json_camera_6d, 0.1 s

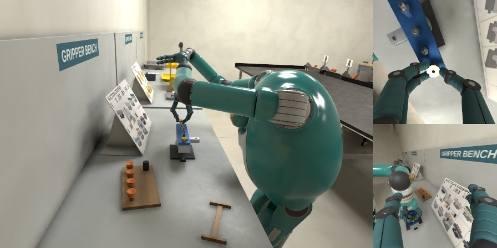R -77 -317 1288, -41 42 -81, -91 -22 35, 126, tips 0 -75 146, 12 74 147, -12 74 147. L -26 -23 1218, -7 95 30, -93 -17 32, 17, tips 0 17 146, 12 -18 146, -12 -17 146. Base. Camera 536, 5 -94 -35
{"right": {"position": [-0.077, -0.317, 1.288], "rotation": [0.031, -0.883, -0.469, -0.910, -0.219, 0.352], "gripper": 0.126, "thumb": [0.000, -0.075, 0.146], "index": [0.012, 0.074, 0.147], "middle": [-0.012, 0.074, 0.147]}, "left": {"position": [-0.026, -0.023, 1.218], "rotation": [-0.357, 0.255, -0.899, -0.932, -0.166, 0.323], "gripper": 0.017, "thumb": [0.000, 0.017, 0.146], "index": [0.012, -0.018, 0.146], "middle": [-0.012, -0.017, 0.146]}, "base": [0.000, 0.000, 0.000]}

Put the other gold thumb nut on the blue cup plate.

{"right": {"position": [-0.076, -0.317, 1.288], "rotation": [0.031, -0.883, -0.468, -0.910, -0.219, 0.352], "gripper": 0.126, "thumb": [0.000, -0.075, 0.146], "index": [0.012, 0.074, 0.147], "middle": [-0.012, 0.074, 0.147]}, "left": {"position": [-0.026, -0.019, 1.220], "rotation": [-0.356, 0.256, -0.899, -0.932, -0.167, 0.322], "gripper": 0.002, "thumb": [0.000, 0.008, 0.142], "index": [0.012, -0.012, 0.144], "middle": [-0.012, -0.010, 0.144]}, "base": [0.000, 0.000, 0.000]}
